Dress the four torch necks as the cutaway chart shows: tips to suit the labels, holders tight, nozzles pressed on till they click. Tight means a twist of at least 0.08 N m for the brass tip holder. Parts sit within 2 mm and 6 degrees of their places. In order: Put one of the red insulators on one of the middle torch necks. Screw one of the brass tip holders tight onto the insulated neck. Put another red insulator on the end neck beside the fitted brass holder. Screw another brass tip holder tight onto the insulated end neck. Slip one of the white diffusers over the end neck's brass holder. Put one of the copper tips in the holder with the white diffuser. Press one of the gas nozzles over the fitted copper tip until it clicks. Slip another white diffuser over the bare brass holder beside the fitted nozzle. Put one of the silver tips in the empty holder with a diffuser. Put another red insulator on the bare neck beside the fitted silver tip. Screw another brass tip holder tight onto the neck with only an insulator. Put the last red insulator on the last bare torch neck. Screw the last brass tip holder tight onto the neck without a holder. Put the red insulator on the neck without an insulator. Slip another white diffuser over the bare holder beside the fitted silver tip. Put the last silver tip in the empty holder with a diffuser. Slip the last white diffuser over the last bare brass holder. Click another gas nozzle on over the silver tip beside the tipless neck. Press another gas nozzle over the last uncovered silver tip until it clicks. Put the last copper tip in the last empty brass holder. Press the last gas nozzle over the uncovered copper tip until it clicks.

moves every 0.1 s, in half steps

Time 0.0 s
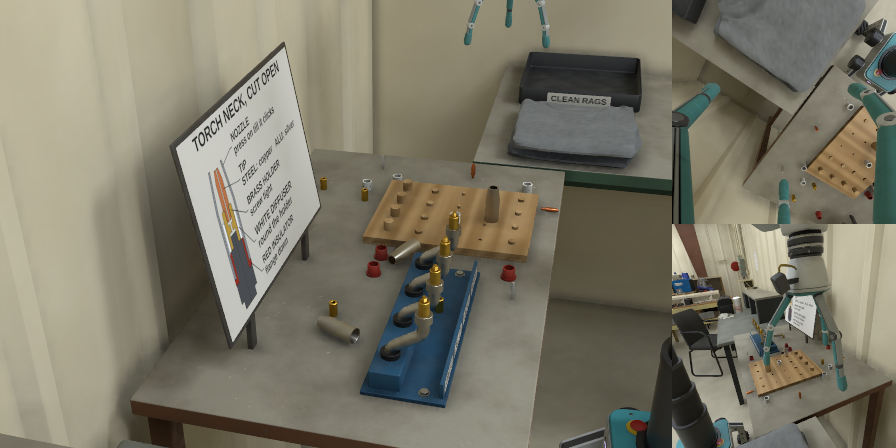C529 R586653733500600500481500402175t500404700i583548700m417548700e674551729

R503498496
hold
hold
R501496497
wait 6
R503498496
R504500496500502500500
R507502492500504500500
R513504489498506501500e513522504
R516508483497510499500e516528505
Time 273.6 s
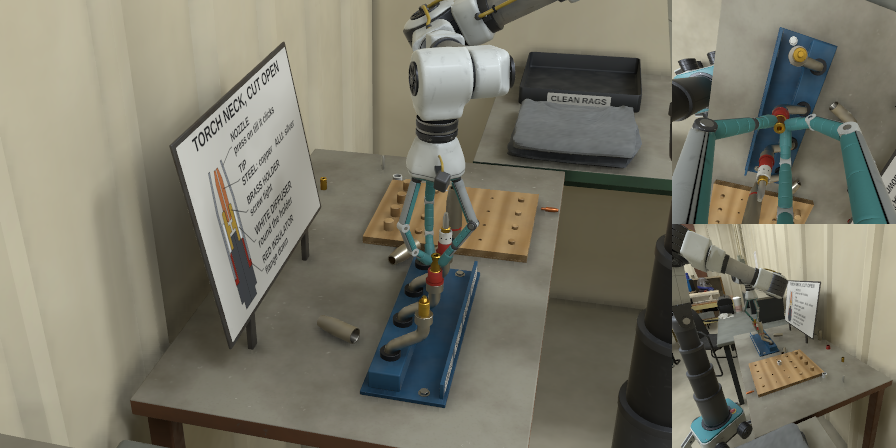C529 R528681541499600500413499549007t500484697i505503696m496505697e538620630

Ri491495496m508487495
hold
R503498496500506500500i491496497m507486495
R503498496500518500500e501498506
R503498496500532500500t500511497m507485495
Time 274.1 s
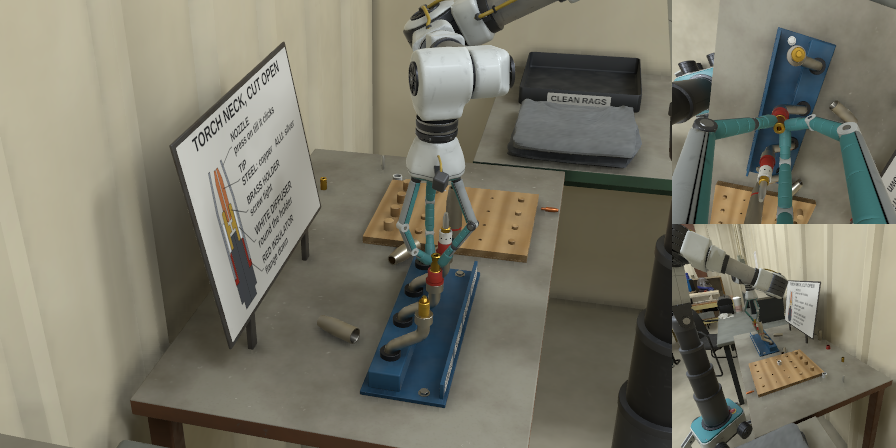C529 R528681541499600500414499552007t500484697i505503696m495505697e538621630

R503498496500542500500
R504498498500544500500
R504498498500532500500i491498497m507483494
hold
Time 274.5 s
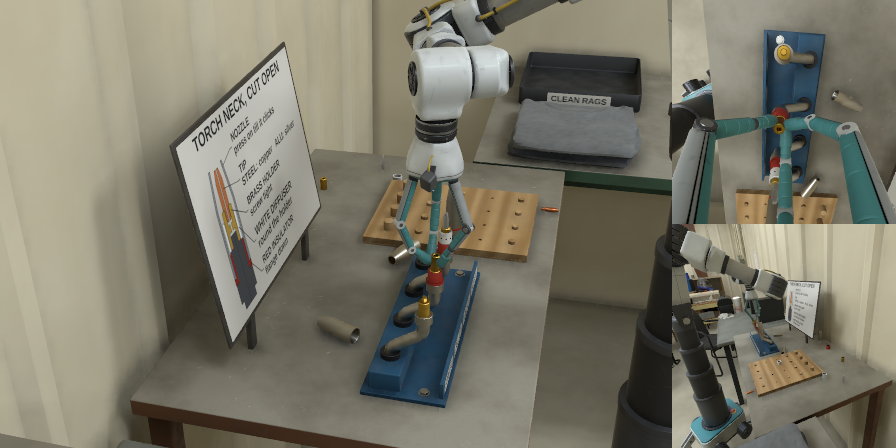C529 R528681541500600501427499568006t500484697i505503696m496505697e539622630

Ri491499497m505482494
Rt500514496i490498497m507481494
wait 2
Rt500509498i494499498m507490497
Rt500502499i498500499m501497499
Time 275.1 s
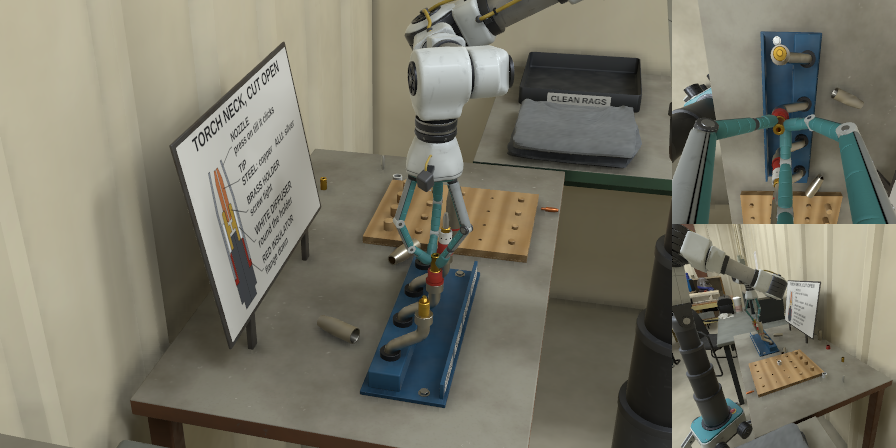C529 R528681541500600500429499570007t500484698i505503697m495506698e539622630

R504498498500502500500t500499500i501500500m500500499
Rt500498500i501500500m499500500
Rt500498500i501501500m498499500
Rt500498500m498499500
Rt500499500
Rt500501500
R504498498500486500500t500503500
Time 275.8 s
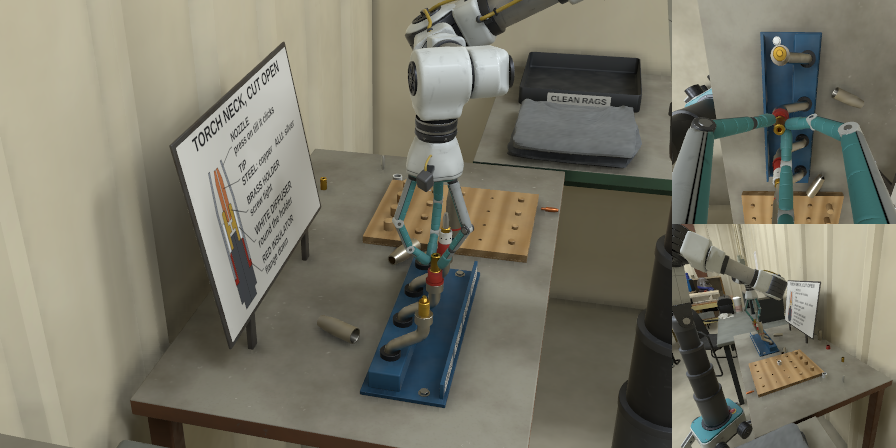C529 R528681541500600500429500571012t500481698i507505697m493508698e539622630

R505498497500444500500t500504500
R505498497500400500500m499498500
R505496497500368500500t500503499m499498499e482460509
R504498498500368500500m499498499
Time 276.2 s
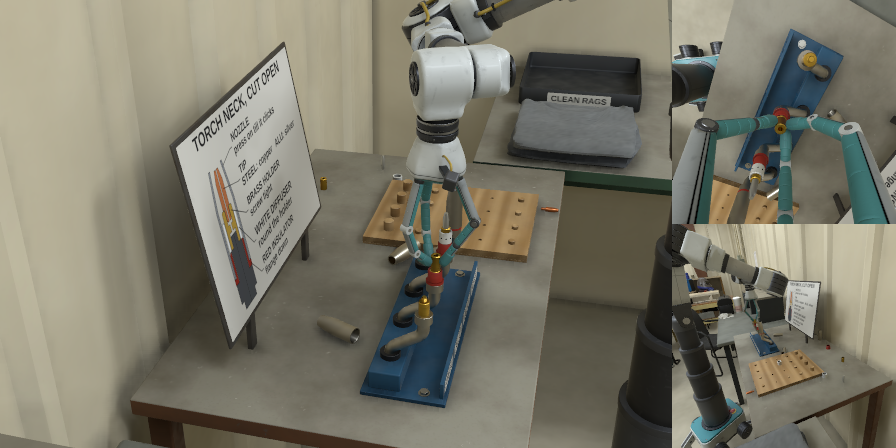C529 R528681541500600500404500527011t500484697i507506697m492507698e537619631

R504498498500404500500t500503499
Ri500498499
Ri500498499m501499500
Rt500503499m501500500
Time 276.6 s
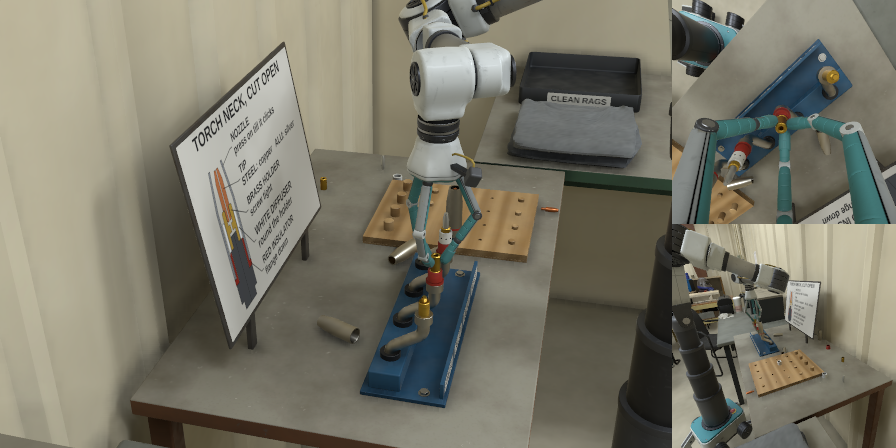C529 R528681541500600500400500496011t500484697i508506697m491506697e536616631

Rt500504499i500498499
Rm502501500
Ri499497499
hold
Rt500502499i500499500m499501500
R504498500t500497501i509504502m491504501
R507498501t500495501i513506502m489504501
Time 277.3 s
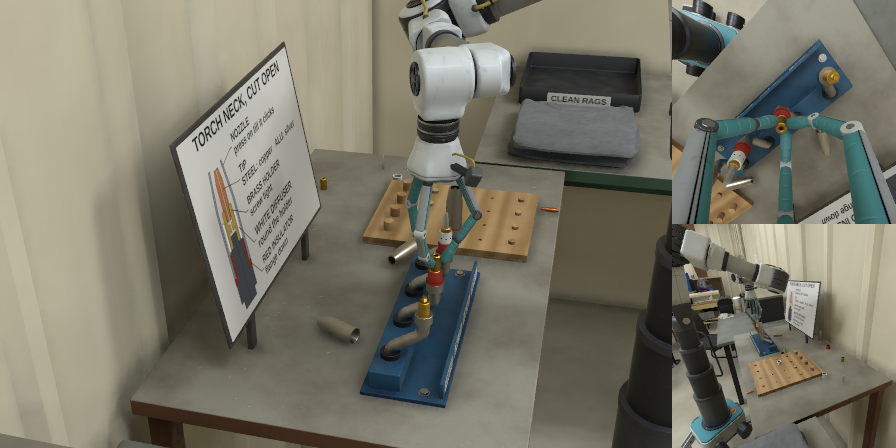C529 R528681541500600500400500495015t500484697i510506697m490509698e536616631

Rt500493502i511506502m491503501
Ri504503501
Rm498500501
hold
hold
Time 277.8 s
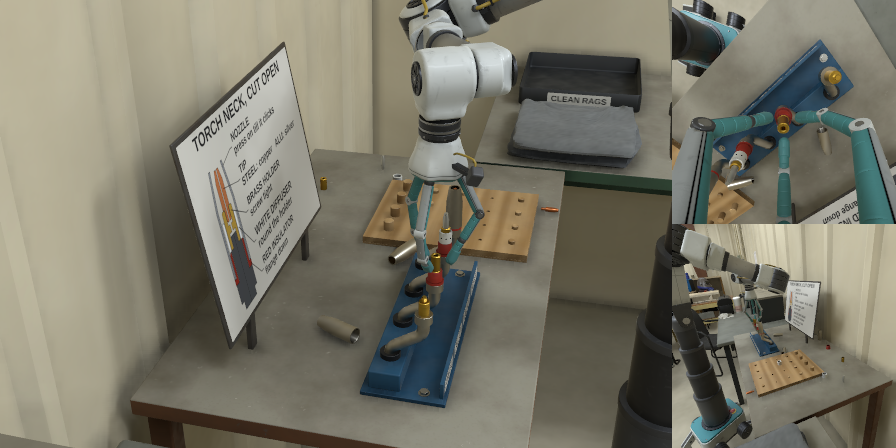C529 R529681541500600500400500495033t500477699i520511699m480512700e536616632

Rt500504500i498499500m503498500
R504498498t500505500i497498501m505497500
Ri497498501
Rt500501500i500501500m501500500
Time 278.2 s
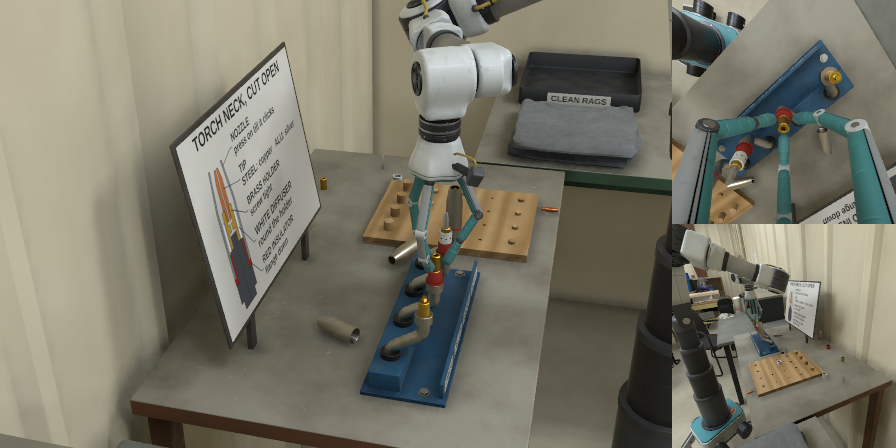C529 R529681541500600500400500495024t500482699i517510700m485509700e536616631

R504498498t500505499i494497498m506496498
Rt500503500i496498500m503498500
Rt500504500m504498500
Rt500503501i497498501m503499501
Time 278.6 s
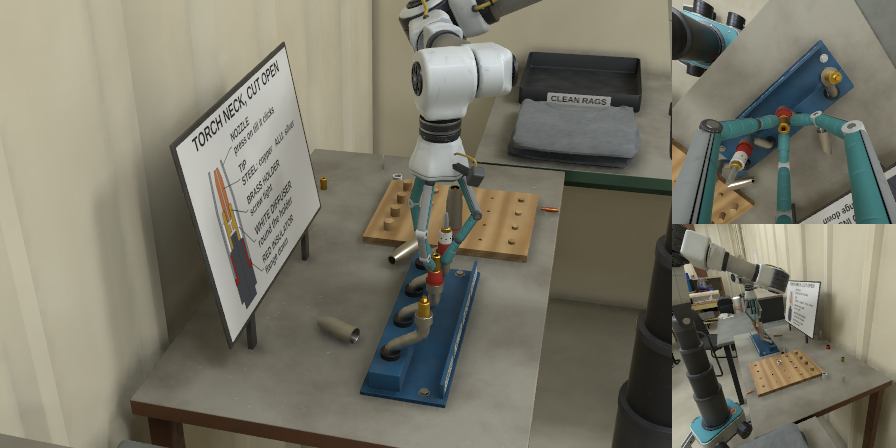C529 R529681541500600500400500495015t500486699i513508700m489507699e536616631

Rt500504500i496497500m504498500
Rt500499500i495497500m504497500
Rt500502499i499499499m501499499
Rt500508498i492495497m508495497
R504498498t500514495i485492493m515491493
Rt500516494i481489491m520488491
Rt500512496i486491494m515490493
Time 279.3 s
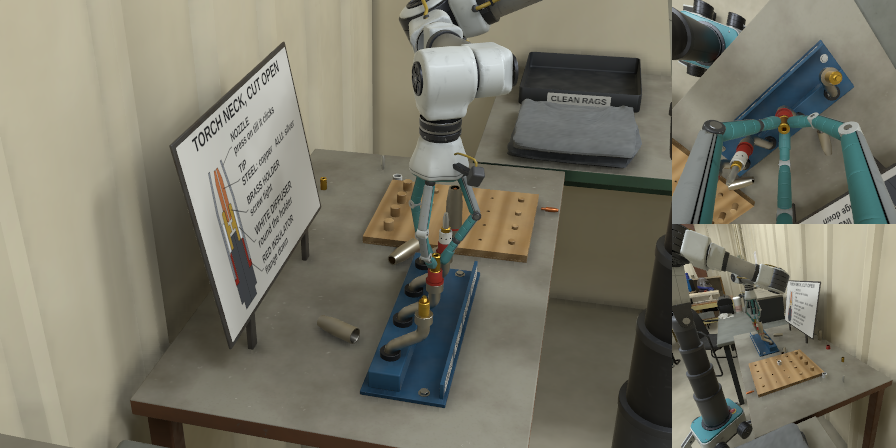C529 R529681541500600500400500495009t500489699i509506699m491506699e536616631

Rt500510497i488492495m513491494
hold
hold
R501498497
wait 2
R501498497500516500500
R499498498500534500500
R500498500500548500500
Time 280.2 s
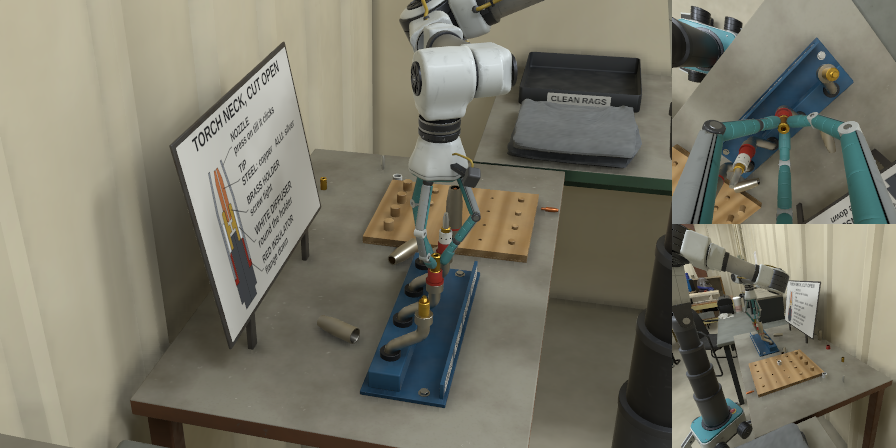C529 R529681541500600500400500505009t500488699i510505699m491506699e536616631

R502498499501556502500t500512496i487493495m513489494
R501498497501558502500t500513495i484493494m514488493e505510502
R501498497501556502500t500515495i481493493m516487493
R501498497500540500500i480493492m516487492
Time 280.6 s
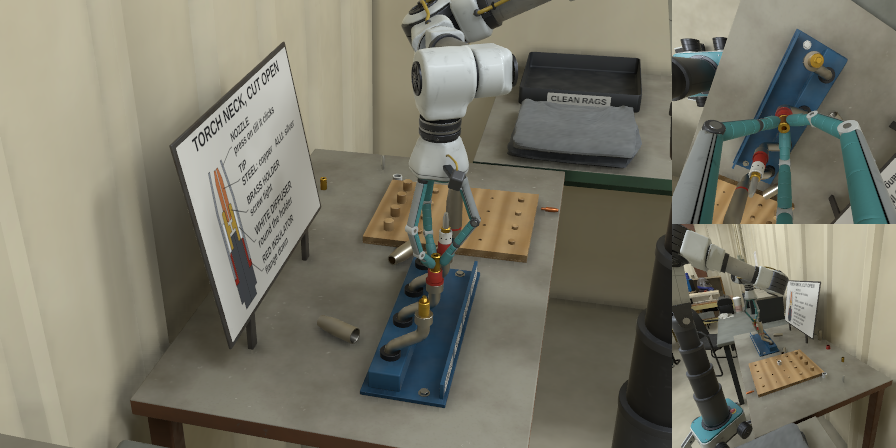C529 R529681541500600500406500534009t500488699i511503699m492506699e537618631

R501498497500524500500t500515494
Ri479494492m515486492
hold
Ri479496493m515484492
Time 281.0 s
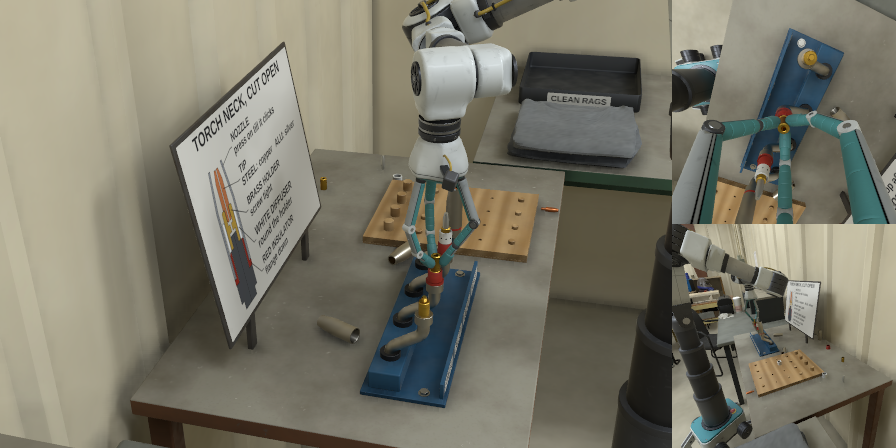C529 R529681541500600500409500541009t500488699i510503699m492506699e537619631

hold
R500498500501502502500
R500498500501512502500t500514496i481498494m513485493
R500498500500526500500t500515495i480497493m515484492
R500498500500536500500m515483492
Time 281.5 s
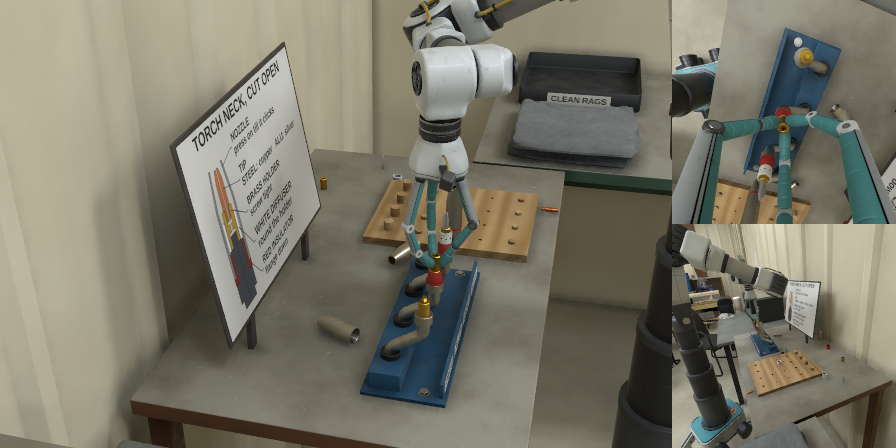C529 R529680541500600500412500547009t500488699i510503699m492506699e537619631

R500498500500538500500t500516494i479498492
R502498499500528500500m514483492
R502498499500518500500
Rt500515495i478500493m513481492
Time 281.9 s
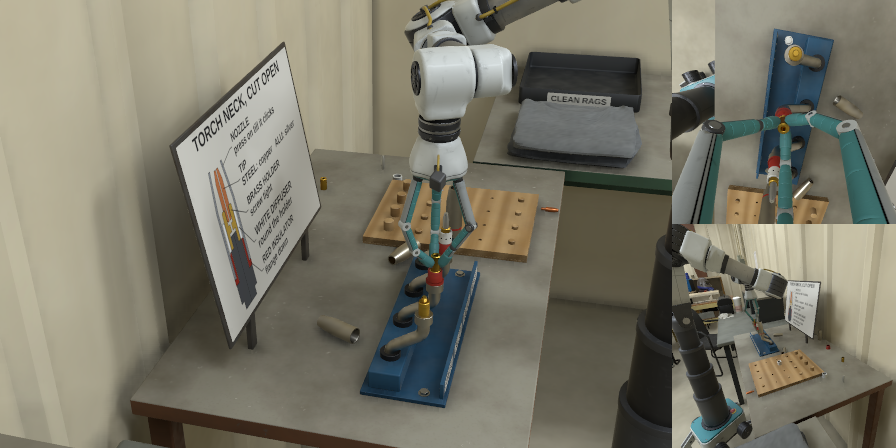C529 R529680541500600500419500559008t500489699i510502699m493507699e538621631

hold
Ri478501493m513479492
hold
hold
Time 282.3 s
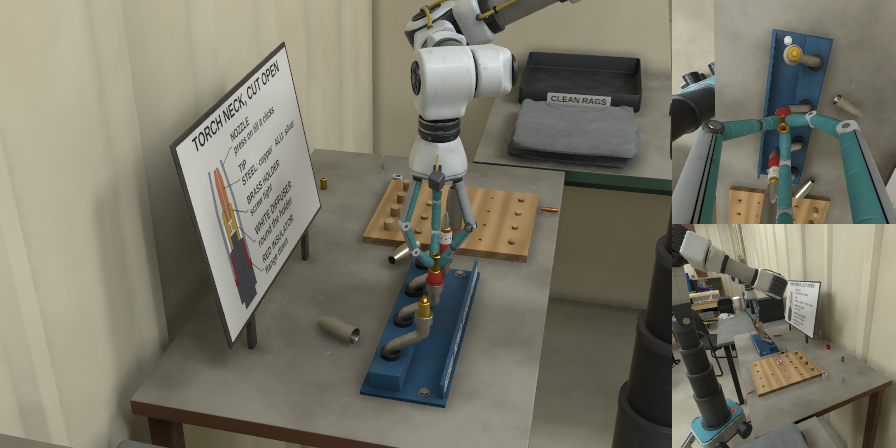C529 R529680541500600500420500560009t500489699i510502699m492507699e538621631

R500500500501516502500i478502493m512479491
R500500500501530502500
R502500499501528502500
R502500499500520500500i483495493
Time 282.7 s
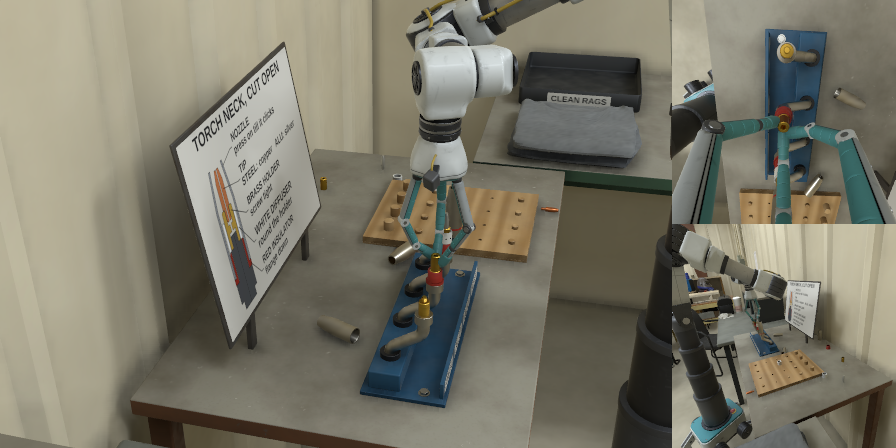C529 R529680541500600501428500569008t500489699i492508694m491497697e539622630

Ri497486496m512483493
Rm514504497
hold
hold
R501498497500500500500m514504496
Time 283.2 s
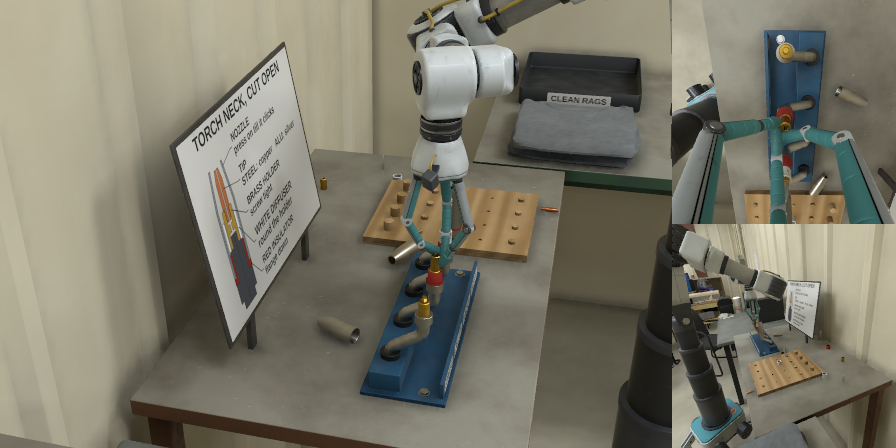C529 R530680541500600500430500571009t500490699i489506692m495491695e539623630

Rt500516495i502489500m516503496
hold
Rm516502495
Rt500516494i501488499m517501495
R502498499
hold
Ri500488498m516502494
Rt500515494
Rt500514494m516503494
R502498499m516503495
Rt500513494m514504495
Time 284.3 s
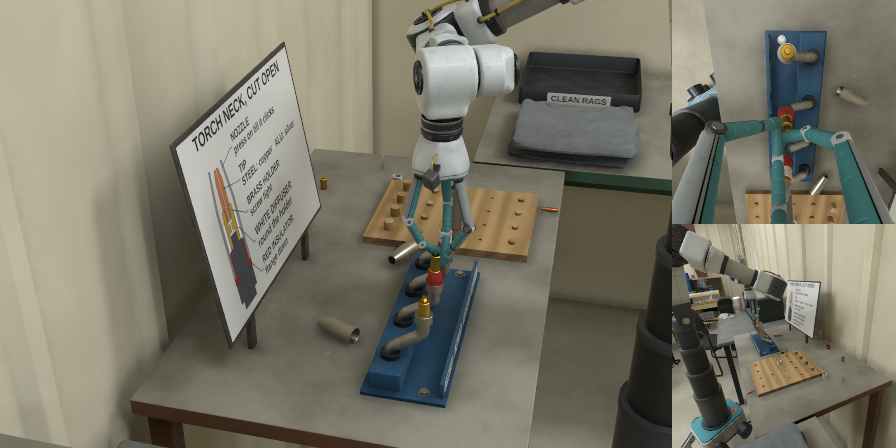C529 R530680541500600500429500571007t500492698i489506693m495493695e539623630

Rm514504495
Rt500512494
Rt500510495i500490498m510503496
Rt500501498i509495502m500508500
Rt500487501i522503505m485517504
Rt500480502i530507506m477522505
Rt500482502i532507506m480520505
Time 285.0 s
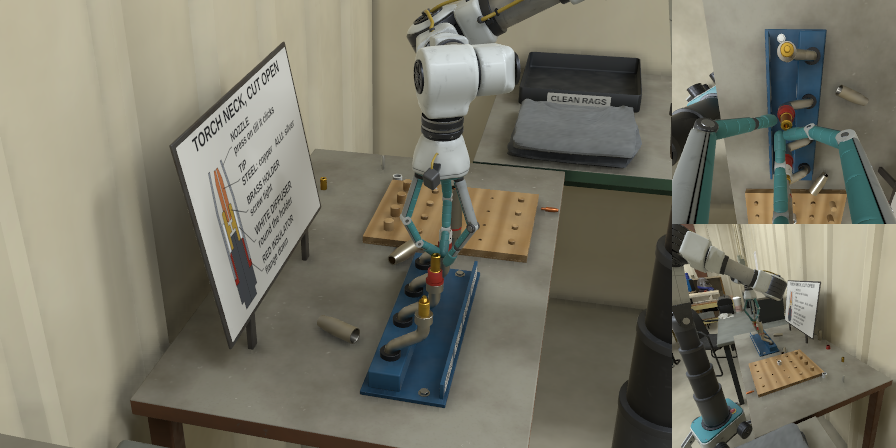C529 R530680542500600501430500571022t500478698i501511696m482507698e539623630

Rt500493501i527503505m493510502
Rt500500501i509500501m501503500
Rt500502500i499499500m503500500
Rt500502500m502498500
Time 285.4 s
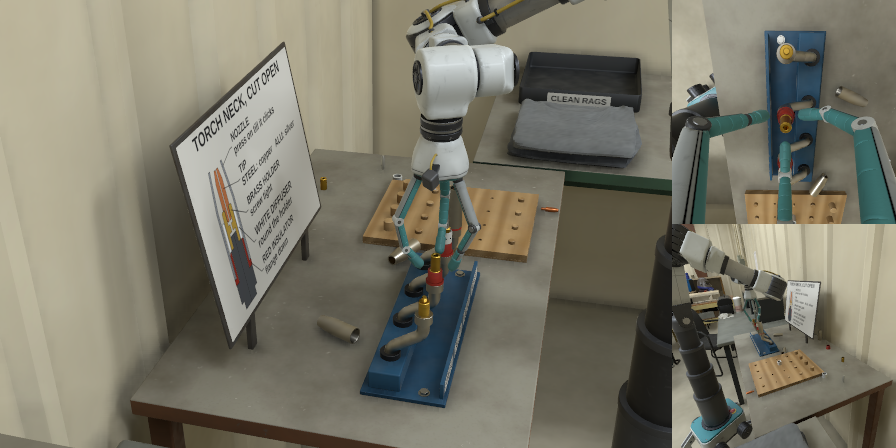C529 R530680541500600500429500571044t500472700i524513700m476516699e539623630

Rt500502500i496499500m502498500
Rt500502500m501498500
R504498498m501498500
Rt500501500m501499500
R502490499m501499500
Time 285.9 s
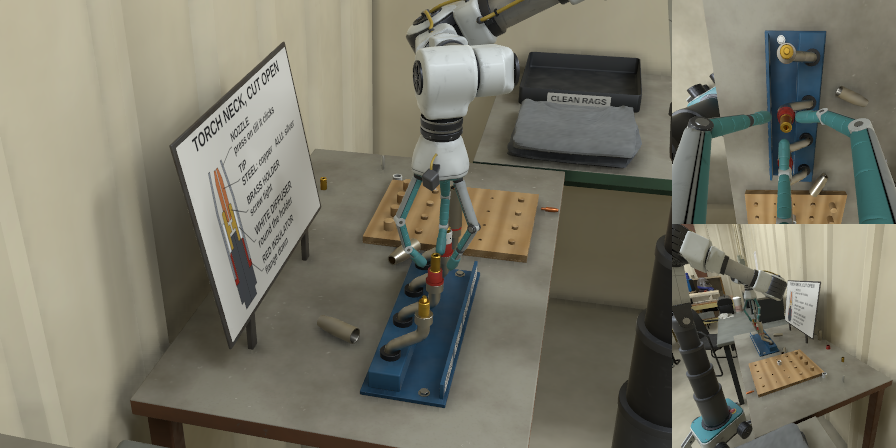C529 R530680541500600500429500571037t500475700i521512700m478513700e539623630

R496468502501500502500t500501500
R492446511501498502500e480454519
R491434536498492501500t500501500m501499500e481432547
R488434566496484502500
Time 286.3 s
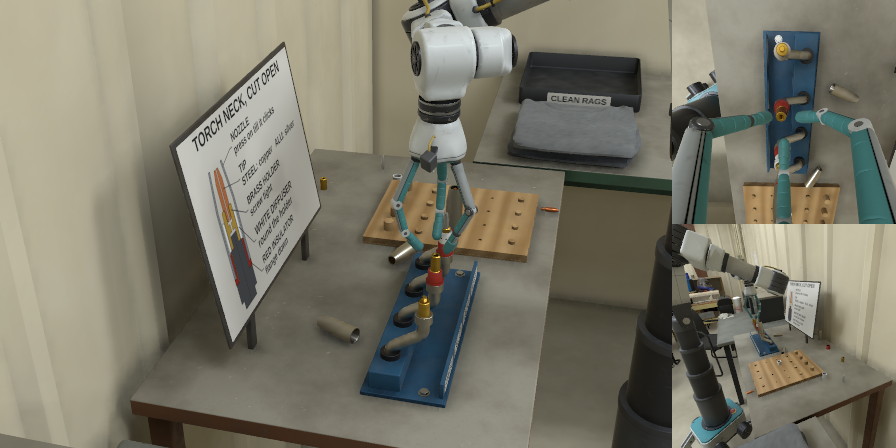C529 R528673544499600500428499569035t500476699i521512700m479512699e537618632

R488444598496476500500
R486458623494470501500
R484476638494466501500
R483494645494466501500
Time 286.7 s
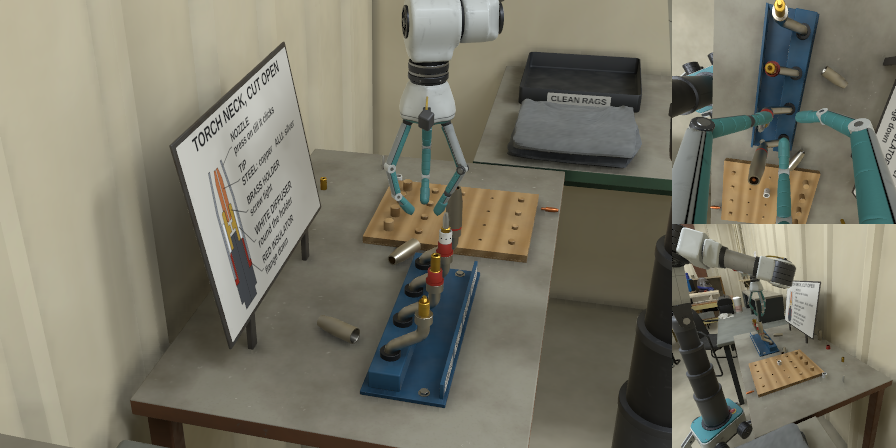C529 R526667563499600496418501557035t500476699i521512700m479512699e542609651

R483508645495466503500
R483518645495466503500
R483522645495464503500
R483524645495464503500
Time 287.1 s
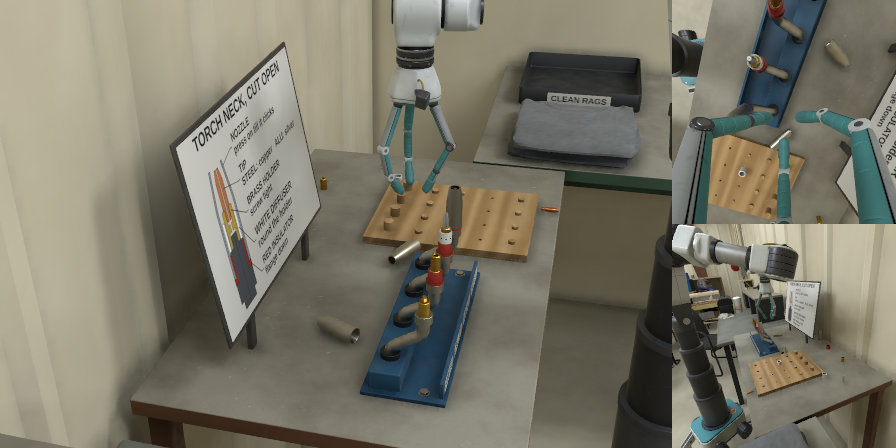C529 R523670585499600493409502540035t500476699i521512700m479512699e557600672

R481526646496464504500
R481526646496466504500
R481526646496466504500
R481526646494466505500
